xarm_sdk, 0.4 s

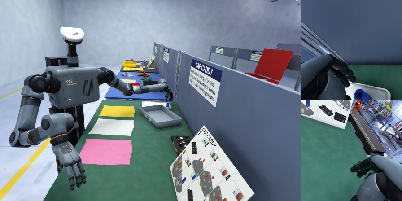R 568 -273 130, 0 0 -100, 100 0 0, 96, tips 17 -13 122, 29 106 123, 6 107 125, -18 107 121. L 169 900 76, 0 0 -100, -1 -100 0, 39, tips 17 -19 123, 26 -74 124, 6 -75 125, -13 -40 67. Base. Camera 1164 -516 665, -62 71 -33, 74 67 6
right.set_servo_cartesian([567.6, -273.5, 130.5, -180.0, 0.0, 90.0])
right.set_gripper_position(850)
right.move_thumb(16.8, -12.7, 121.9)
right.move_index(29.1, 106.0, 123.5)
right.move_middle(5.6, 107.0, 124.6)
right.move_ring(-18.0, 106.8, 121.1)
left.set_servo_cartesian([168.9, 899.7, 76.5, -179.9, 0.2, -0.4])
left.set_gripper_position(342)
left.move_thumb(17.1, -19.3, 123.2)
left.move_index(26.0, -74.1, 124.5)
left.move_middle(5.6, -74.7, 124.7)
left.move_ring(-13.1, -40.3, 66.9)
base.move(0.0, 0.0, 0.0)

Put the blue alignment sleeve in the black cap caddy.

right.set_servo_cartesian([567.7, -273.5, 130.4, -180.0, 0.0, 90.0])
left.set_servo_cartesian([169.3, 900.5, 54.2, -179.5, 0.5, 0.0])
left.set_gripper_position(339)
left.move_thumb(16.4, -19.1, 123.0)
left.move_index(26.2, -73.8, 124.5)
left.move_middle(5.6, -74.6, 125.2)
left.move_ring(-13.2, -40.5, 66.5)
